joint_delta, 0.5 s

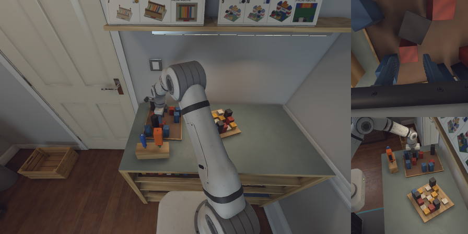R joints -24 44 88 0 47 -55, 611 249 105, 0 0 -100, 98 -17 0, 47. Torso joints 583. Base. Camera 5 151 755, 69 1 -72, 1 -100 0

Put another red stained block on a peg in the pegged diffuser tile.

R500537503500460500500 B500500500
